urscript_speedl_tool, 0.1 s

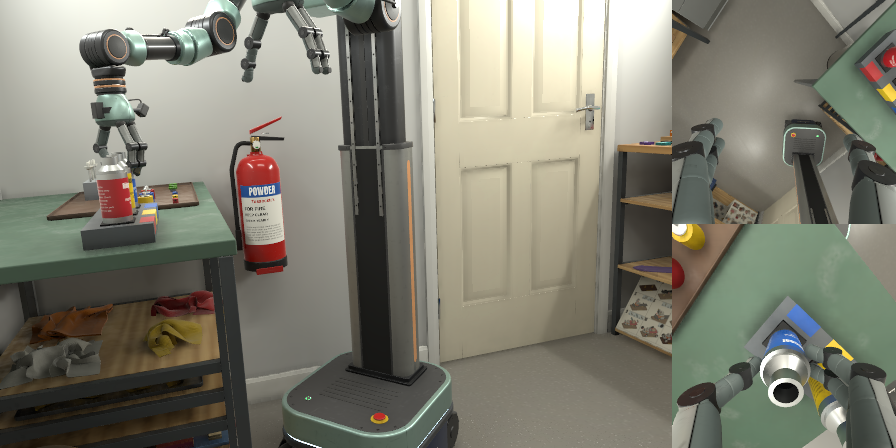R -443 82 1113, 0 100 -1, 88 -1 -48, 47, tips 0 -32 145, 12 30 146, -12 33 147. L -80 -76 899, 0 100 0, -84 0 55, 126, tips 0 75 145, 12 -74 147, -12 -74 147. Base. Camera 1058, -1 20 98, 100 6 0

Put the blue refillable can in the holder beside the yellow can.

speedl(in_tool([-0.002, 0.004, -0.109, 0.00, 0.00, 0.00]), a=5) # right
rq_move(135) # right
set_thumb([0.000, -0.022, 0.000]) # right
set_index([0.000, 0.024, 0.000]) # right
set_middle([0.000, 0.015, 0.000]) # right
speedl(in_tool([0.000, 0.000, 0.000, 0.00, 0.00, 0.00]), a=5) # left
rq_move(0) # left
set_thumb([0.000, 0.000, 0.000]) # left
set_index([0.000, 0.000, 0.000]) # left
set_middle([0.000, 0.000, 0.000]) # left
set_base([0.000, 0.000, 0.00])
